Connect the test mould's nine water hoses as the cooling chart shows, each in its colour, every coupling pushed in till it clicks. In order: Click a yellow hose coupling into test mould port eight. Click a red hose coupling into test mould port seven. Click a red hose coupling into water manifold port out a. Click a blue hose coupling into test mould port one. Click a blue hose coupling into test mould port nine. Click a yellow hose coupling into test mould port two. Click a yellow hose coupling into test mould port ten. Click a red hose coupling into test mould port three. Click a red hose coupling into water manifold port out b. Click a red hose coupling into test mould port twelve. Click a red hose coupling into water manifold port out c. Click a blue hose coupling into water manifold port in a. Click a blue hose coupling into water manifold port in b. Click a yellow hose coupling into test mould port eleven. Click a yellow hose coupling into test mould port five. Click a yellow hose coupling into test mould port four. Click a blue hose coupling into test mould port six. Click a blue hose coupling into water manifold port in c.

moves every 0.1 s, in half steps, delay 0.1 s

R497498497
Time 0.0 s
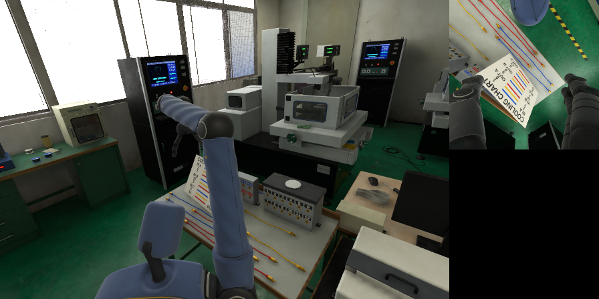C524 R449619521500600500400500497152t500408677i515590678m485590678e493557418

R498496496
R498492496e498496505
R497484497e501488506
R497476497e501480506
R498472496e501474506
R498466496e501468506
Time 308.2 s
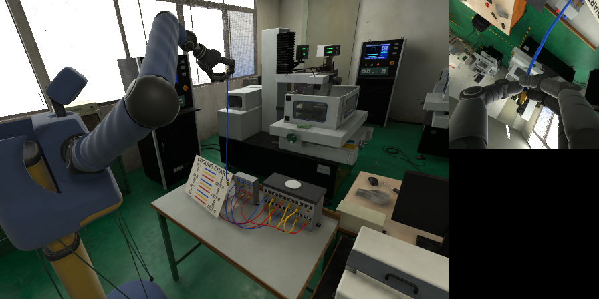C524 R504525518557557560418543538000t500488659i515500656m485515662e459524373

R429564443506516507500e492558448
R436578457503518512500i500496498m500482491e491538466
R442586468500520520500e483512473
R452590481499522526500e480490485
R460590491498524530500e486480496
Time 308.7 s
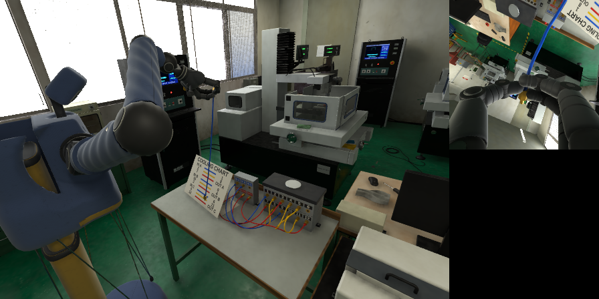C524 R488544503561558554422533553000t500488659i515500656m485515662e456534362

R468592499496524533500e500484509
R472592503496522533500e513496515
R476594505496520533500e518504514
R482598501496518533500e520518509
R492602492495514531500e523536503
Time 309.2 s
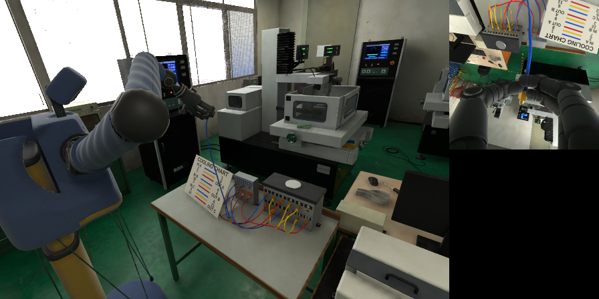C524 R480570502552574542428513568000t500488659i515500656m485515662e456528365

R506602485492510527500e524550495
R527594475490508522500e522558490
R544586465487508519500e521562487
R559576456486506518500e513554481
R569568454486506518500e505540483
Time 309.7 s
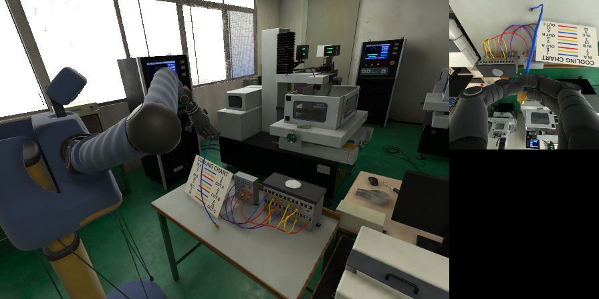C524 R485596497538587531434502575000t500488659i515500656m485515662e461538366

R572562451486506518500e502528486
R572560451486506516500e503522493
R574560452486504516500e506520496
R575562450486504516500e511518505
R576562451487504514500e513514510
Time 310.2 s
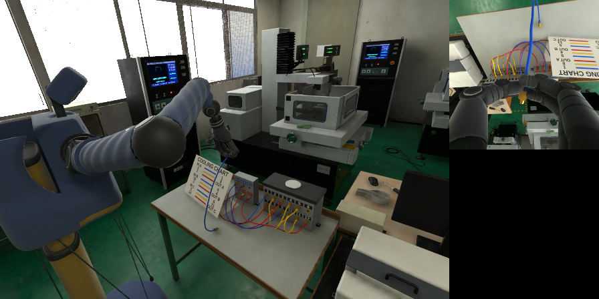C524 R505615484523596519437500577000t500488659i515500656m485515662e463544364

R576562452487504514500e516512514
R575562454488504512500e518510519
R576564457489504510500e519506521
R576564461492502508500e520508524
R576566466495500507500e522510525
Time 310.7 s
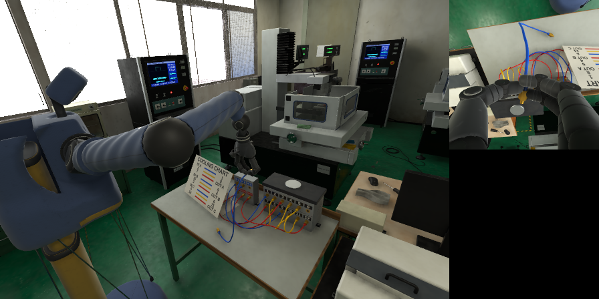C524 R526633471509599508439499579000t500488659i515500656m485515662e467545369

R575568470
R577570473499498502500
R578574477501496503500
R577574484504492502500
R577574490504488502500
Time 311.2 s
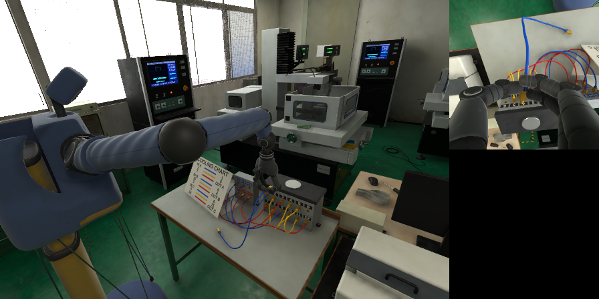C524 R547653463502600506438496579000t500488659i515500656m485515662e473548378

R577574495504486502500
R577576499505486502500
R578576502505486502500
R577576503504486502500
R576576507504488500500e545540596
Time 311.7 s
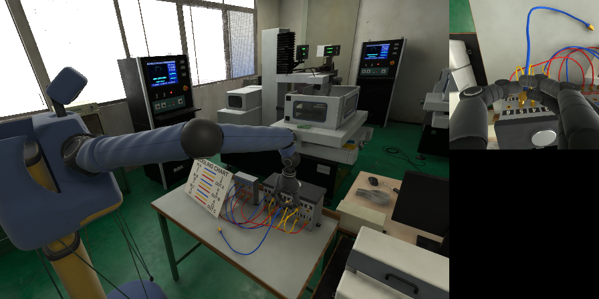C524 R567674461496599510430490571000t500488659i515500656m485515662e483554394

R574576515503492499500e541552599
R571574523503496497500e541562605
R560568537502498496500
R547556547
R533540545
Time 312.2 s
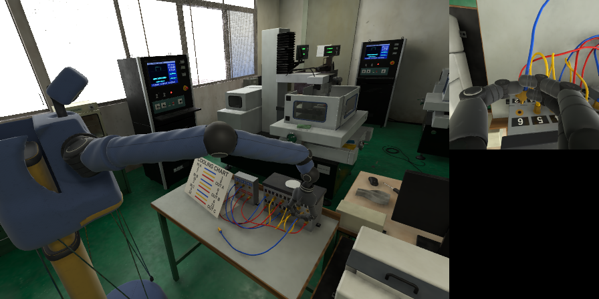C524 R587695466493599512426487566000t500488659i515500656m485515662e493565420

R520524533e513558554
R509508519
hold
hold
hold
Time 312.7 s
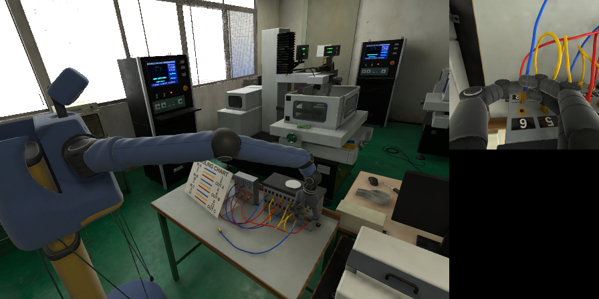C524 R593702472494599511426488566000t500488659i515500656m485515662e496574430

hold
hold
hold
hold
hold
hold
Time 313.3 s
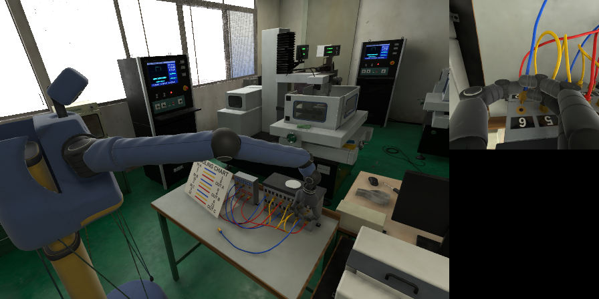C524 R593702473495599512426488566000t500488659i515500656m485515662e496574430

R497494501
hold
hold
hold
R499494502500496500500
R503492503499492502500e510528542
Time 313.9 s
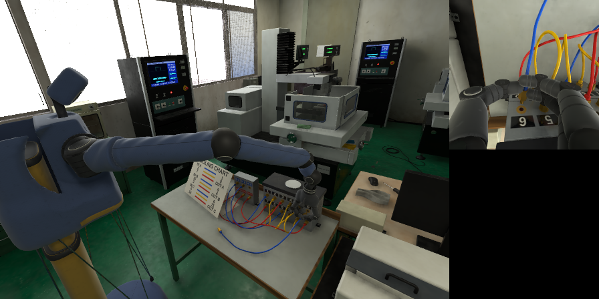C524 R593702473495599512426488566000t500488659i515500656m485515662e496574430

R507492505497488501500e510536552
R507496505497488501500e508538556
R505498502497488501500e505540557
R505494504497492501500
R502494505
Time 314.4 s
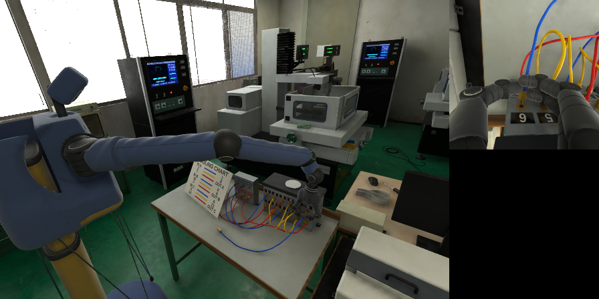C524 R596702474492599510420488558000t500488659i515500656m485515662e497578438

R499494506e501534542
R500494504e505538539
R500496504e504540541
R501498507e501540546
R502496510e502540551
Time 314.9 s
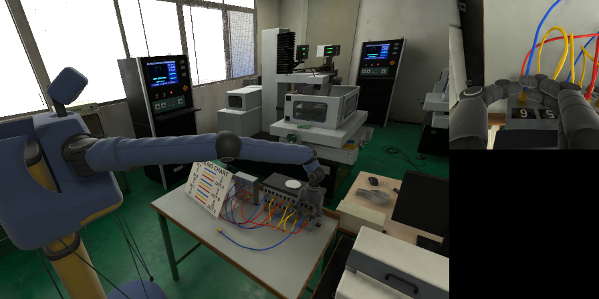C524 R597701475492599509419488557000t500488659i515500656m485515663e497581443

R504496511e500540555
R503496512e501542557
R503496512e498544558
R505496513
R506496516
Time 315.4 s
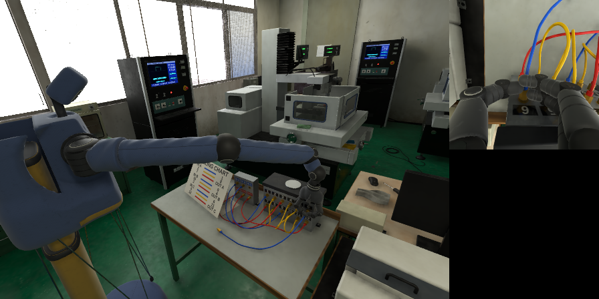C524 R599701476492599509419488557000t500488659i515500656m485516663e497586448

R507496518
R495496502500500500500 B500500500
hold
hold
hold
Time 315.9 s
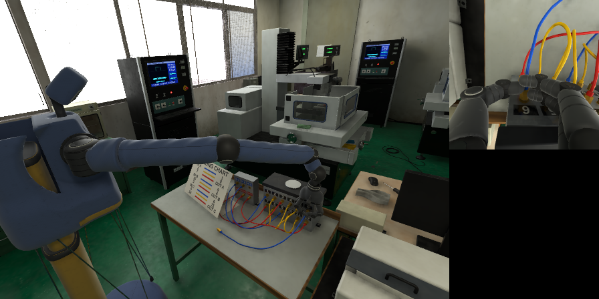C524 R599702476491599509419488557000t500489659i515500656m485516663e497588450

hold
hold
hold
R498496505
R500496509
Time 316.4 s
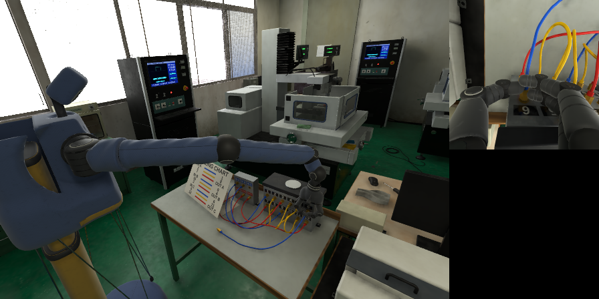C524 R599702476491599509419488557000t500489659i515500656m485516663e497587449

R502496510
R503496512
R507496514
R508496517
R509496519
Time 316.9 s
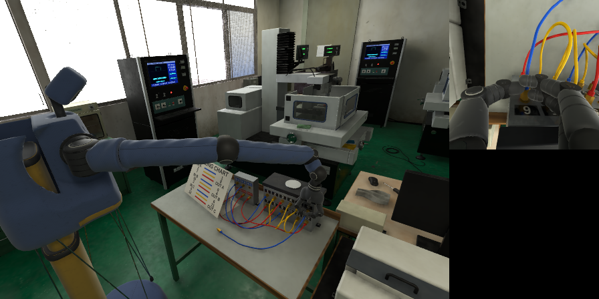C524 R599702476491599509419488557000t500490658i515501656m485518663e497590453

R510496522
R512494523
R495498502500500500500
hold
R496498500
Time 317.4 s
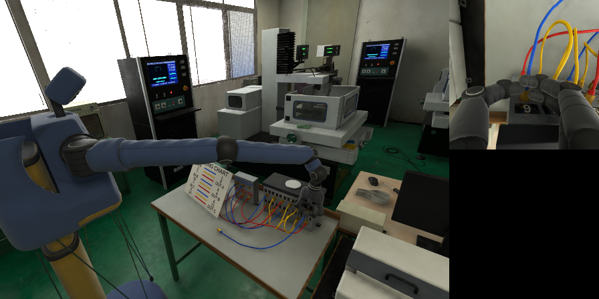C524 R600702477491599509419487557000t500490658i515501656m485518663e497592456

hold
hold
hold
R493494506499500497500
R490494502
hold
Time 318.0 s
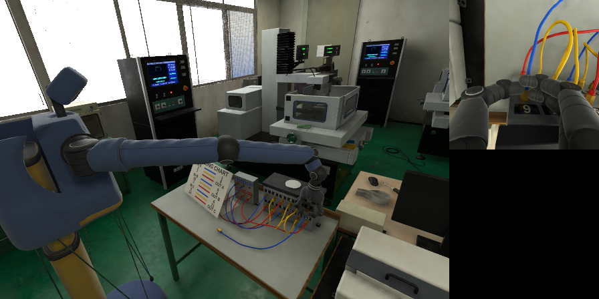C524 R600702477491599508419488557000t500490658i515501656m485518663e497589453

hold
R491494500
hold
hold
R490496498
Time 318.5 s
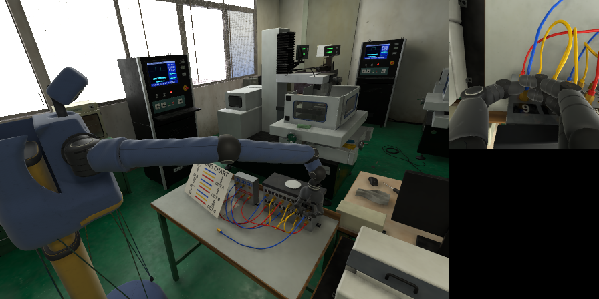C524 R599702477492599508419489557000t500490658i515500656m485517663e497588450

hold
Rt500512492i500496498m500481491
hold
Rt500510494i500498499m500483492
hold
Rt500512492i500497498m500482491
Rt500513491i500495497m500481490
hold
Rt500507494i500502499m500486492
R489498495t500496498i500513502m500498495
Rt500487501i500516502m500506497
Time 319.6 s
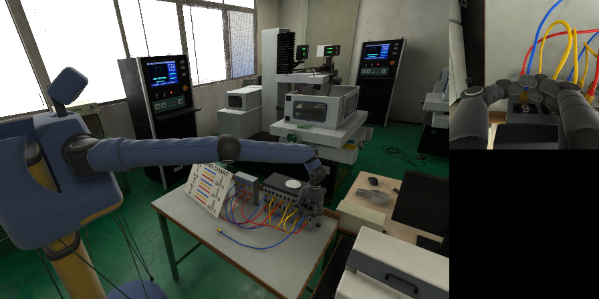C524 R599701477492599508418489557000t500489659i515500657m485516663e497587450

Rt500486502i500515503m500507498
Rt500490501i500519503m500507499
Ri500513502m500503499
Ri500506501m500501500
hold
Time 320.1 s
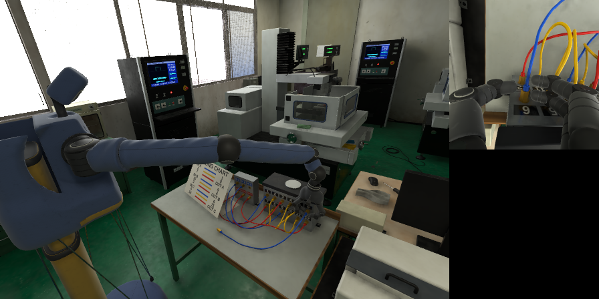C524 R599702476492599508419489557025t500475659i515523660m485524660e497587449

Ri500498500
R491496496m500499500
R485496489
R476496481
R466490468
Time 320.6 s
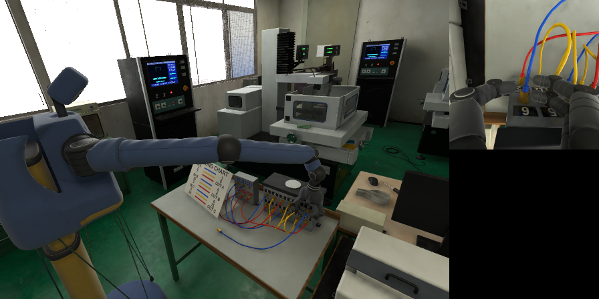C524 R598702476492599508418489557025t500475659i515523660m485523660e497586447

R455478458
R442460453
R428450455502496501500
R408460475500486500500
R394482497499478502500
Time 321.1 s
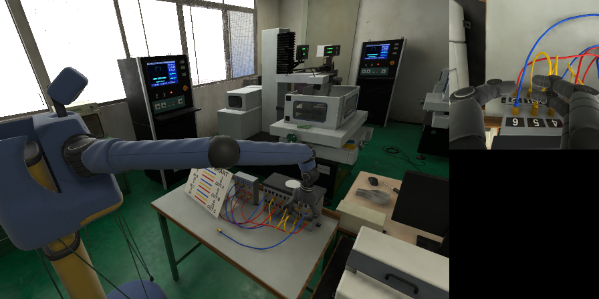C524 R585694465493599508417490555025t500475659i515523660m485523660e494576418

R388500516497470501500
R389508523498466499500e483496449
R390512526498462499500e485494460
R390512526500460500500
R389512523500458500500
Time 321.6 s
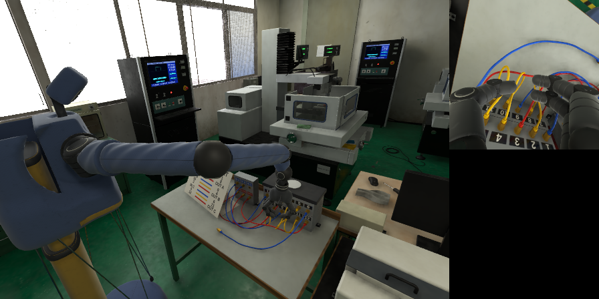C524 R557696469494600504405493529025t500475659i515523660m485523660e487572397

R389510523500456500500
R388510525498456499500
R388510525499456497500e493498486
R390512526501454498500
R388512525501454498500
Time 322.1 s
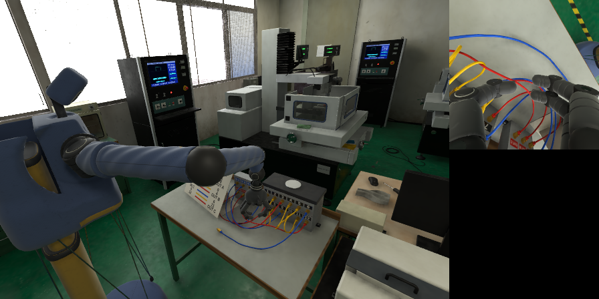C524 R528699475496600500401496489025t500475659i515523660m485523660e483572388

R389512523501456498500
R389512523501458498500e497524488
R391514524501462498500e500526496
R392520522500464500500
R401536522502468501500
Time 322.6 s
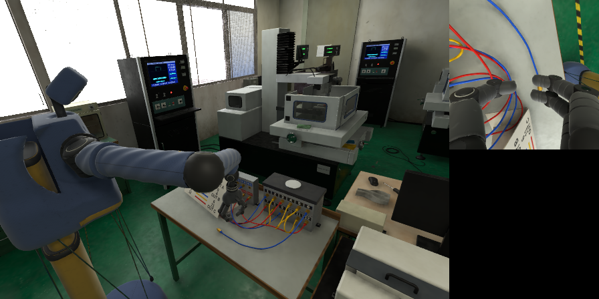C524 R500704482499600499412499453025t500475659i515523660m485523660e482575385

R413554519503472499500
R440572513503480499500
R464576508502486501500
R481562503
R494540499e503534499
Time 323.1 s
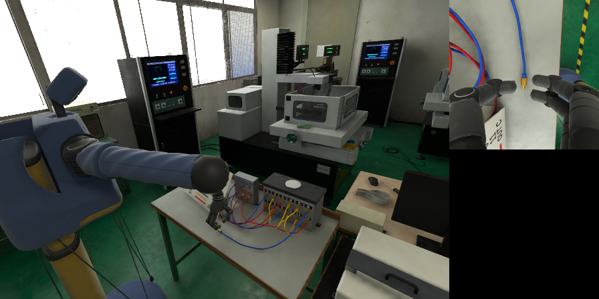C524 R484721485500600500423500436025t500475659i515523660m485523660e486582391

R496518498e500526491
R496504498
hold
hold
hold
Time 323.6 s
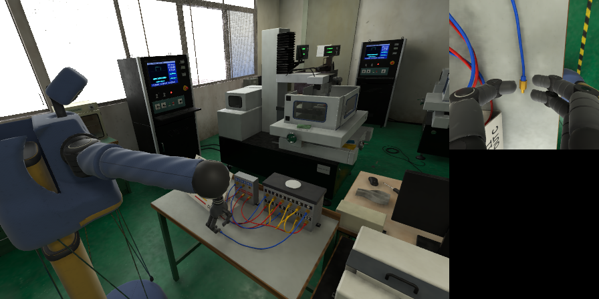C524 R483724485500600501423500436025t500475659i515523660m485523660e486586391

hold
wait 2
R497498497
hold
hold
R497498501
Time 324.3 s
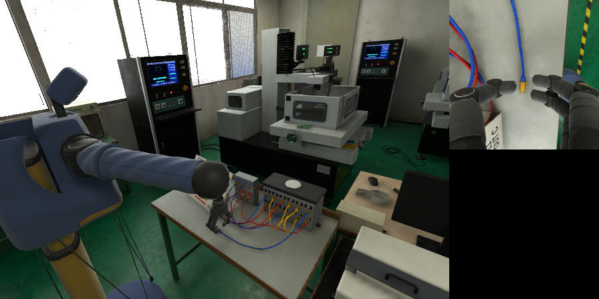C524 R484725485500600501423500436025t500475659i515523660m485523660e486586390

hold
R497500501
R497508501
R497520501
R498532499
R500536500
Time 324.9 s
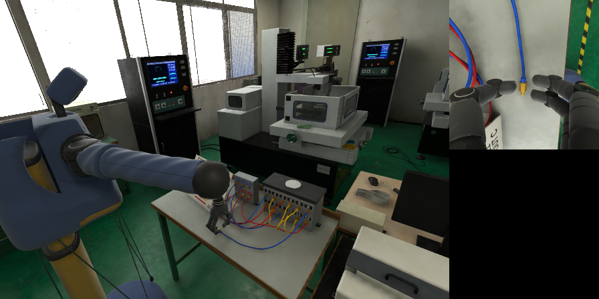C524 R483727485499600501423500436025t500475659i515523660m485523660e486587392

R497530501e498532499
R496518500e496528494
R496508498e496518494
hold
hold
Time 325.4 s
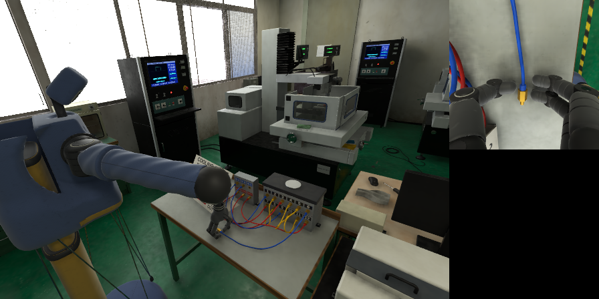C524 R484735485499600500423500436025t500475659i515523660m485523660e486592392

hold
Rt500504500i500496500m500496500
Rt500505500i500495500m500495500
Ri500495500
Rt500504500i500495500m500495500
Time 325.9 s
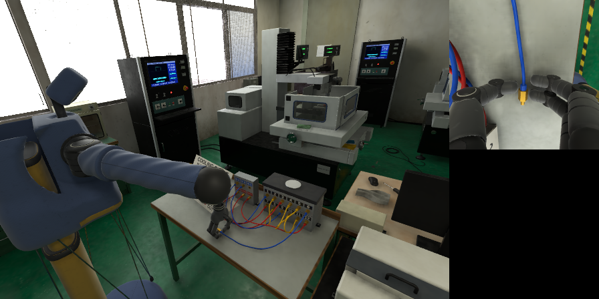C524 R484735485500600501423500436018t500479659i515519660m485519660e486592392

Rt500503500i500495500m500495500
Rt500503500i500495500m500495500
Rt500503500i500495500m500495500
Rt500499500i500495500m500501500
Ri500495500
